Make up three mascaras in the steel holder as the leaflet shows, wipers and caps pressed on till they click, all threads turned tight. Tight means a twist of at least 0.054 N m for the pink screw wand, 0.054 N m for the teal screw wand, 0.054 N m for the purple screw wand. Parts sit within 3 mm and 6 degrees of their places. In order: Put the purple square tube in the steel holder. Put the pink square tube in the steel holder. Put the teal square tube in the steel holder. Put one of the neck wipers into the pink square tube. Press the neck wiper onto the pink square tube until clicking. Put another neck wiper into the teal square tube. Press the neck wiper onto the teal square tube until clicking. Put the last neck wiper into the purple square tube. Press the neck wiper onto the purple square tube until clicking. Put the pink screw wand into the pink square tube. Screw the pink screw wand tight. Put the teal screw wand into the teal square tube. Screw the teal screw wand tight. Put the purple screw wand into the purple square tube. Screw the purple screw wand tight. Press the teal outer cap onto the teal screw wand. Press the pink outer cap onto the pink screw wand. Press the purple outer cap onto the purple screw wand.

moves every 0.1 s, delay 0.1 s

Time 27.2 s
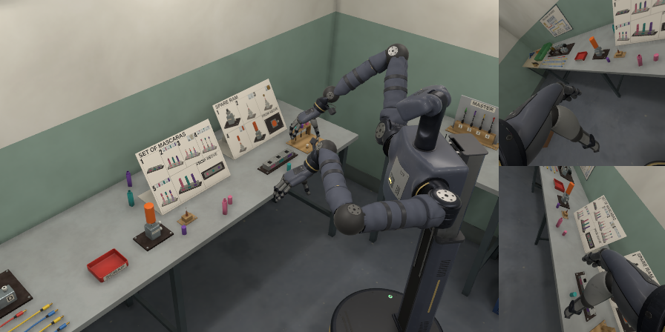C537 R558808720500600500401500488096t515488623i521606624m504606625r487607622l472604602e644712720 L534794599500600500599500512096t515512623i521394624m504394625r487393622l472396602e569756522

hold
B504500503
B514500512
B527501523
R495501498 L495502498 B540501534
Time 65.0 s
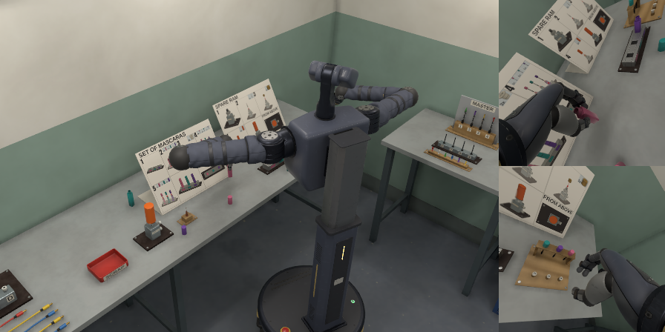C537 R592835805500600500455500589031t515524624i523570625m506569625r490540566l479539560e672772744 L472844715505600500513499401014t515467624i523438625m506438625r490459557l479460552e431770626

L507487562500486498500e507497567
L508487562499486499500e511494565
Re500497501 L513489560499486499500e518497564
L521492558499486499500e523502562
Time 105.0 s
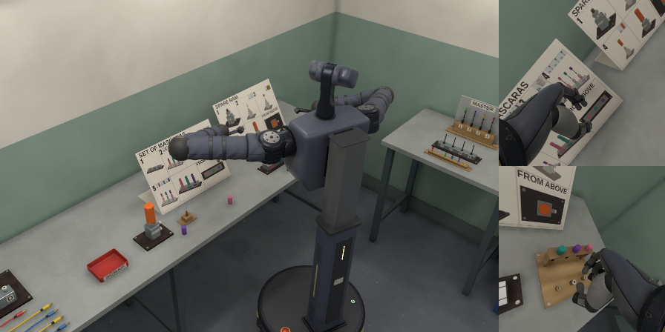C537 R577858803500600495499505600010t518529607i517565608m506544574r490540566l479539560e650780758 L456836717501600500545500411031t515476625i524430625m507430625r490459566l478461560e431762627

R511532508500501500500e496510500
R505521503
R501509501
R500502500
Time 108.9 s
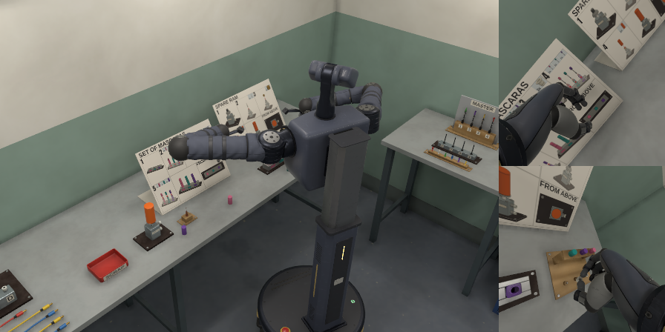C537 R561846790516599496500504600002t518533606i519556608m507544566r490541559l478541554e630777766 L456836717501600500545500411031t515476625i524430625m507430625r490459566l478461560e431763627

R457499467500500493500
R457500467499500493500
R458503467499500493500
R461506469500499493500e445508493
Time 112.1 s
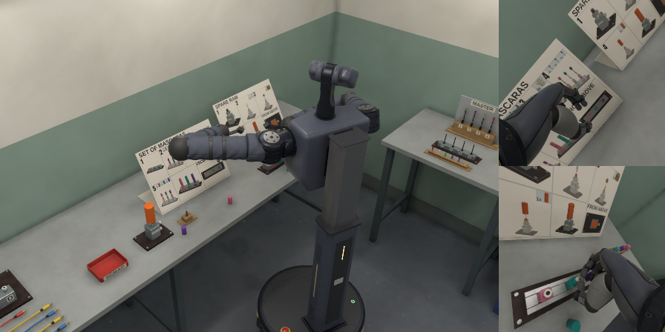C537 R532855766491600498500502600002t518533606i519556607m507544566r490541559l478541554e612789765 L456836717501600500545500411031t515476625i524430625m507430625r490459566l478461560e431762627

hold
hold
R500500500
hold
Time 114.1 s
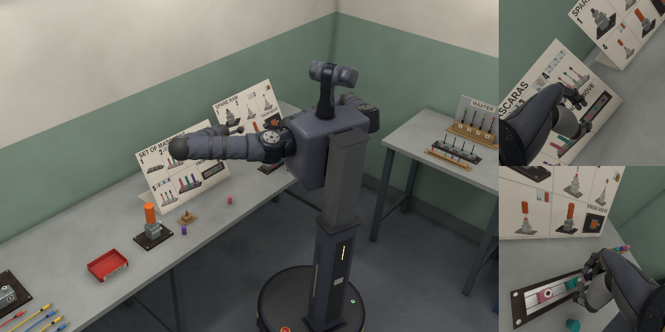C537 R532855766495600499500501600008t518531606i518564608m507544574r490540566l479539559e610789765 L456836717501600500545500411031t515476625i524430625m507430625r490459566l478461560e431762627

R499499499501500494500
hold
hold
R501499500500500501500t500499500i500501500
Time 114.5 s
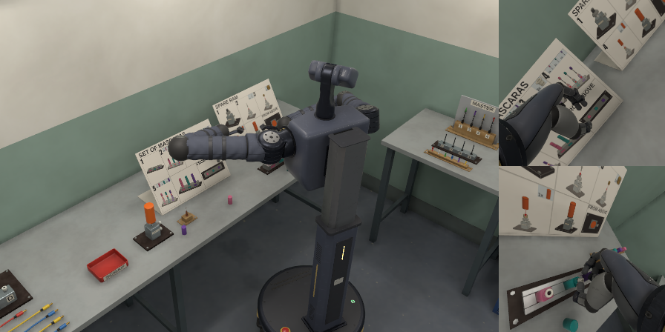C537 R532855766500600500500500600008t518531606i518564608m507544574r490540566l479539559e607789765 L456836717501600500545500411031t515476625i524430625m507430625r490459566l478461560e431762627

R502493500500500508500t500497500i500502500
R503487500499500517500
R506489500498500527500
R509495501498500534500e561508491
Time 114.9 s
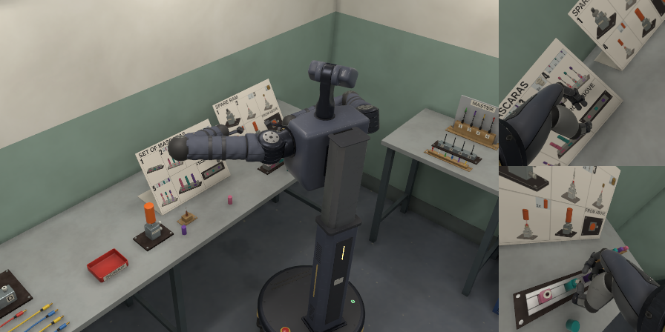C537 R532851766483599499500501600012t518528606i518565608m507544574r490540566l479539559e614789765 L456836717501600500545500411031t515476625i524430625m507430625r490459566l478461560e431762627

R513500501498500530500e558509487
R513502501498500522500
R505506500499499512500
R497510499501498504500
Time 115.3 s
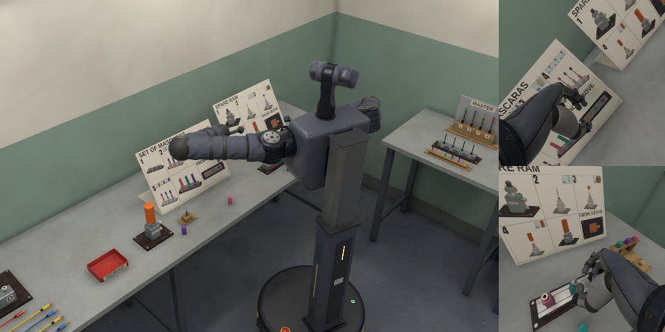C537 R536851767448585496499505600012t518528606i518565608m507544574r490540566l479539559e636792761 L457836718501600500545500411031t515476625i524430625m507430625r490459566l478461560e431763627

R494510499
R494509499
R496507500
R498504500
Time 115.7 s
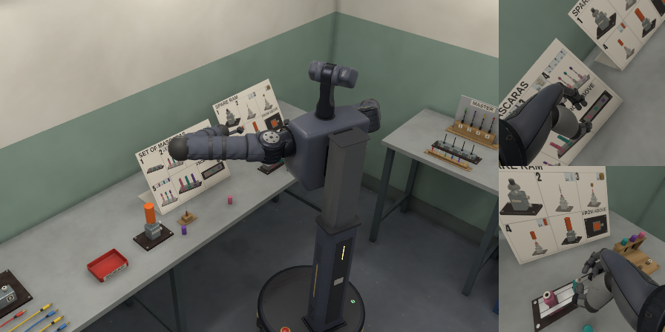C537 R533855766447585496497503600012t518528606i518565608m507544574r490540566l479539559e636796760 L456836717501600500545500411031t515476625i524430625m507430625r490459566l478461560e431762627

R499502500
hold
hold
hold
Rt500505500i500495500
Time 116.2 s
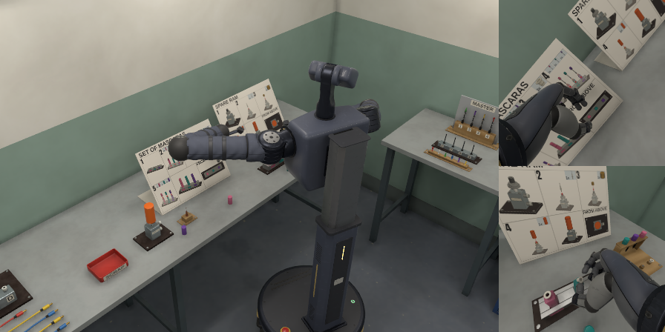C537 R533856766447585496497503600012t518528606i518565608m507544574r490540566l479539559e636796759 L456836717501600500545500411031t515476625i524430625m507430625r490459566l478461560e431762627

hold
Ri500495500
Rt500502500i501495500
Rt500501500i501495500
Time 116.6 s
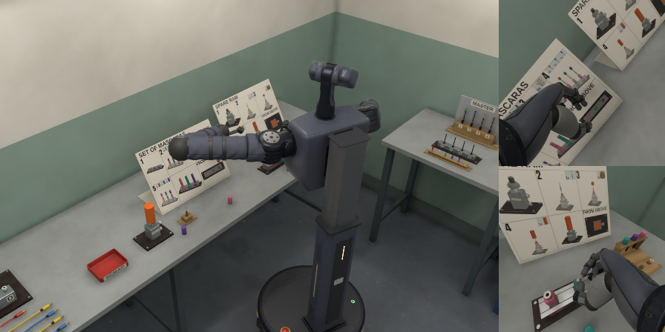C537 R533856766447585496497503600004t518533606i518560608m507544574r490540566l479539559e636796759 L456836717501600500545500411031t515476625i524430625m507430625r490459566l478461560e431762627

Rt500502500i501495500
Rt500503500i500495500
Rt500499500i500499500
Rt500502498i500498498m500500499r500500499l500500499
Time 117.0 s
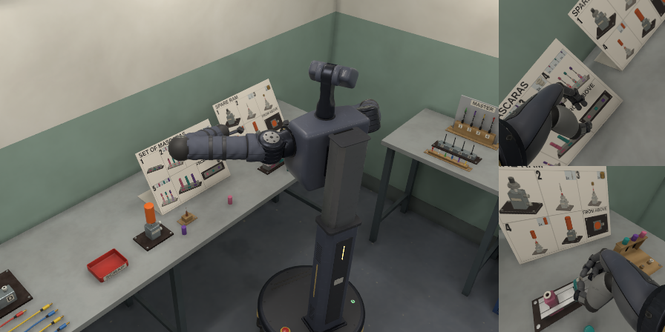C537 R533856766447585496497503600002t518533607i519556609m507544574r490540566l479539559e636796759 L456836717501600500545500411031t515476625i524430625m507430625r490459566l478461560e431762627

Rm500500497r500500497l501500497
R500500500t500504498i500497498
R500498500m500500497r500500497
R500496500m500500497r500500497l500500498
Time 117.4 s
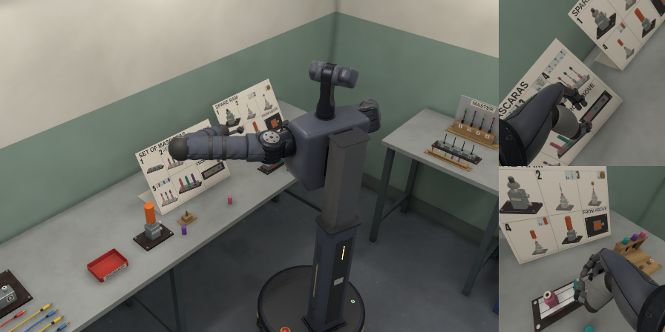C537 R533855766447585496497504600002t518534606i518557608m507544571r490540563l479539557e636796760 L456836717501600500545500411031t515476625i524430625m507430625r490459566l478461560e431762627

R500494500m500500497l500500498
R499495500500500496500i501496498m500500497r500501498l500501498
R499496500500500490500e484490508
R498497500500500485500
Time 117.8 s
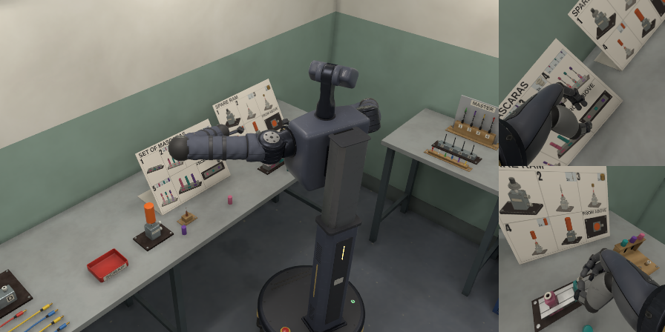C537 R533854766453588496498504600002t517534606i519557608m507544567r491541560l479540554e633794761 L457836717501600500545500411031t515476625i524430625m507430625r490459566l478461560e431763627

R498498500500500483500r499501498l500501499
R497499500499500482500
R498499500499500482500
R498498500500500482500
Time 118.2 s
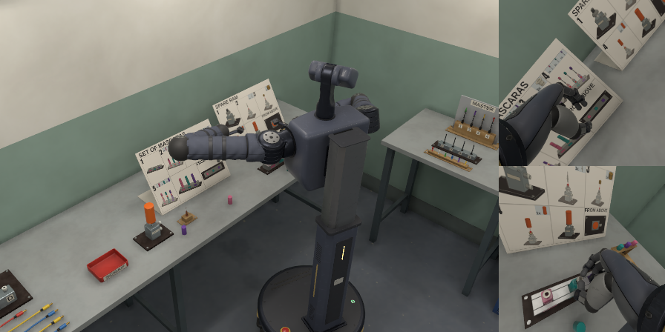C537 R533853766476597495499505600002t517534606i519557608m507544567r490541559l478541553e621790764 L456836717501600500545500411031t515476625i524430625m507430625r490459566l478461560e431763627

R498498500500500483500e468490504
R497499500500500483500
R498499500500500483500 L500500500
R498500500500500482500
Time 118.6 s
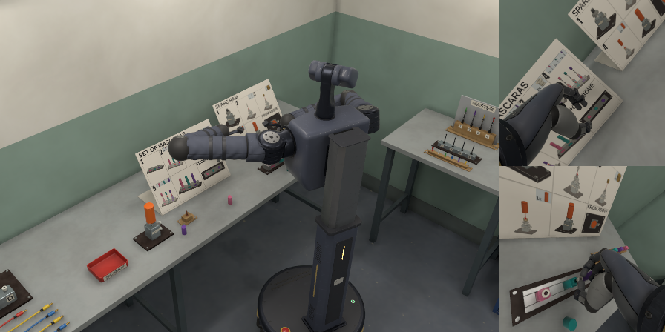C537 R533853766498600496500504600002t517534606i519557608m507544567r490541559l478541553e611787765 L456836717501600500545500411031t515476625i524430625m507430625r490459566l478461560e431762627

R498499500500500482500
R498499500500500483500
R498500500500499483500
R498500500500500487500
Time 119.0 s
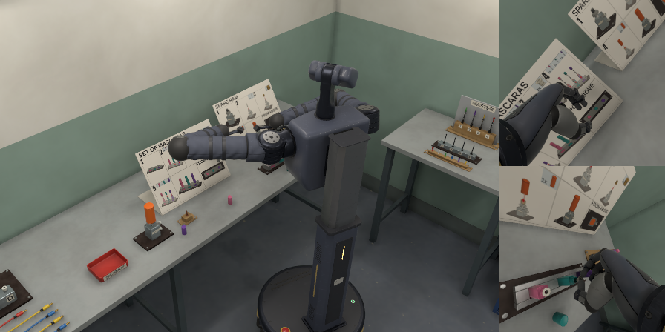C537 R533853766523597496501504600002t517534606i519557608m507544567r490541559l478541553e599786764 L456836718501600500545500411031t515476625i524430625m507430625r490459566l478461560e431762627

R499500500500500493500e487496498
hold
hold
hold
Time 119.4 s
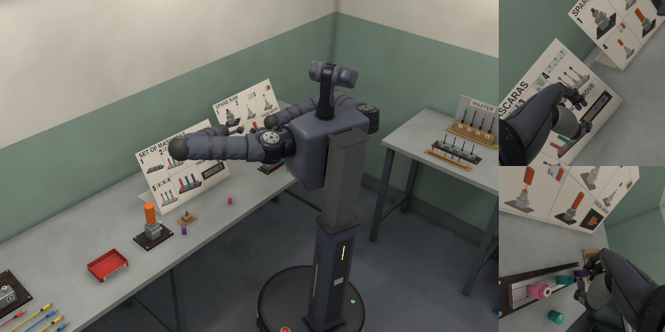C537 R533853766533594496501504600002t517534606i519557608m507544567r490541559l478541553e592784763 L456836718501600500545500411031t515476625i524430625m507430625r490459566l478461560e431763627

R500501499503500506500
R499502498506500510500
R500502498504500507500
R501502499
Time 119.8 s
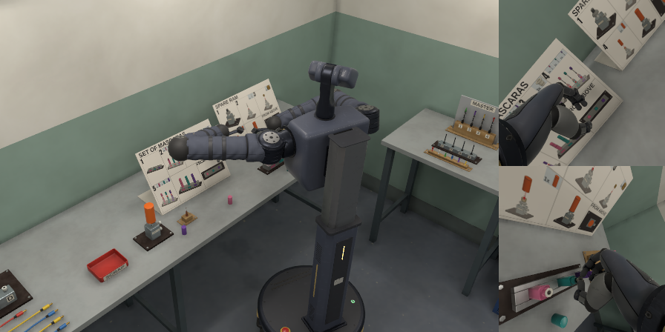C537 R532853766524597501501499600002t517534606i519557608m507544567r490541559l478541553e595785764 L456836718501600500545500411031t515476625i524430625m507430625r490459566l478461560e431763627

R500502500
R498502500
hold
R499501499501500502500
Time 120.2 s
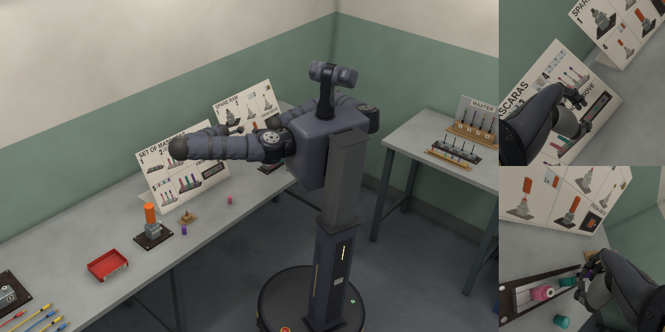C537 R532854766524597501501499600002t517534606i519557608m507544567r490541559l478541553e595786764 L456836718501600500545500411031t515476625i524430625m507430625r490459566l478461560e431763627

R501501500501500507500
R503501500500500513500
R504502500500500516500
R505502500500500517500
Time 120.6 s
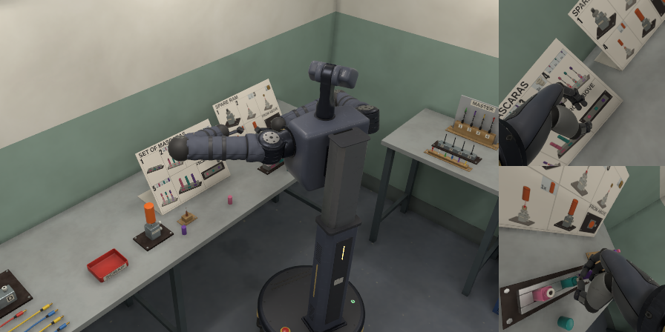C537 R532854766511599501501499600002t517534606i519557608m507544567r490541559l478541553e600787764 L456836717501600500545500411031t515476625i524430625m507430625r490459566l478461560e431763627

R504502500500500515500e526501502
R502502500500500512500e520501501
R500502500
R501502500500500502500
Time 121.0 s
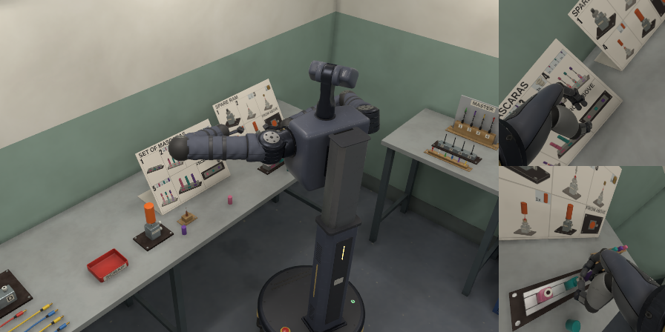C537 R533855766491600501501499600002t517534606i519557608m507544567r490541559l478541553e611788765 L456836718501600500545500411031t515476625i524430625m507430625r490459566l478461560e431763627

R500501500
hold
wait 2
Rt500501499i500498499
Rt500499500i500499500
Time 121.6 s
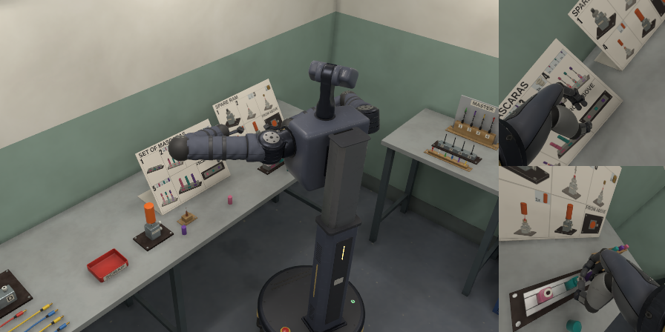C537 R533856766491600501501499600002t517534606i519557608m507544567r490541559l478541553e611788765 L456836718501600500545500411031t515476625i524430625m507430625r490459566l478461560e431763627

Rt500498500i500502500
Rt500497500i500503500
Rt500496500i499507500m500500501r500500501l500500501
Rt500498500m500500504r500499504l500498503
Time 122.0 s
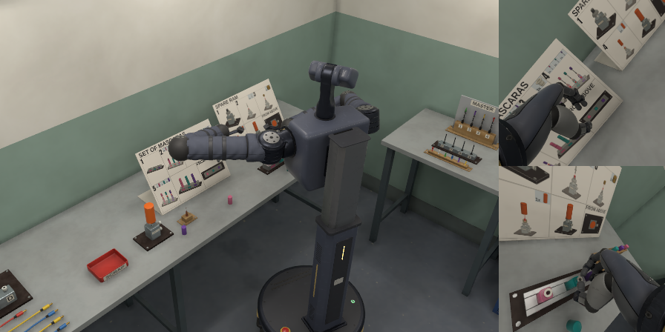C537 R533856766491600501501499600006t517531606i518560608m507544567r490541559l478541554e611788765 L456836718501600500545500411031t515476625i524430625m507430625r490459566l478461560e431763627

Rm499500505r500499505
Rm499500505r500499505l500500503
R500499500r500500502l501500502
R500498500m500500502r500500502
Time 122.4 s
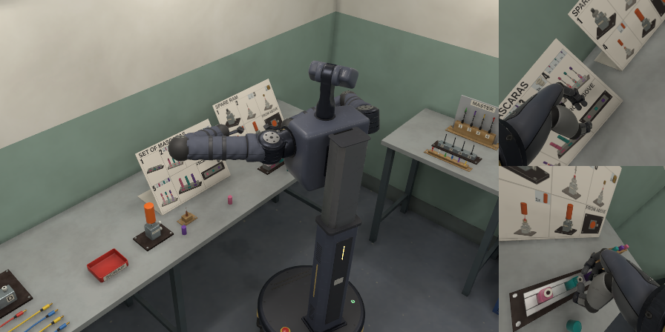C537 R533856766491600501501499600009t517530606i518564608m506544572r490540564l478540557e611788765 L456836718501600500545500411031t515476625i524430625m507430625r490459566l478461560e431763627

R500498500500500499500l501499502
R500498500500500497500m500500501
R499498500499500495500m500500501r500500501
R499498500499500494500l500500501
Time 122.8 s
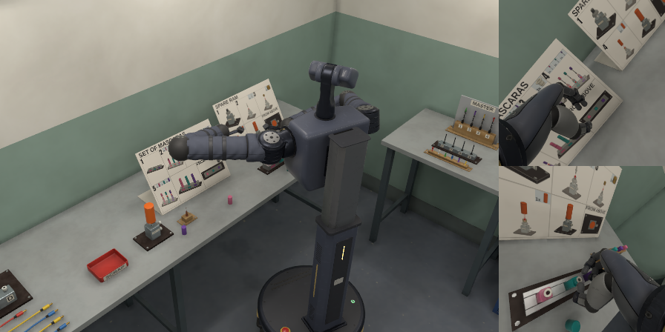C537 R533855766494600501501499600009t517530606i518564608m506544574r490540566l479539559e610788765 L456836718501600500545500411031t515476625i524430625m507430625r490459566l478461560e431763627

R500498500500500495500
R500499500500500497500
hold
hold
